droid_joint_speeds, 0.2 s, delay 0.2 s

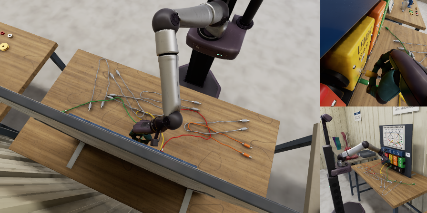R joints 27 65 49 74 83 -71 -35, 720 -111 140, 41 0 -91, 0 -100 0, 3, tips 18 34 106, 19 57 108, 6 46 63, -11 44 55, -22 43 50. Torso joints 701. Base. Camera 837 43 998, -34 -14 -93, -39 92 0

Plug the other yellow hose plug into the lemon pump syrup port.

[-0.01, 0.01, 0.00, -0.02, 0.00, 0.00, -0.01, 1.00, 0.000, 0.000, 0.000, 0.000, 0.000, 0.000, 0.000, 0.000, 0.000, 0.000, 0.000, 0.000, 0.000, 0.000, 0.000, 0.000, 0.000, 0.000, 0.00]
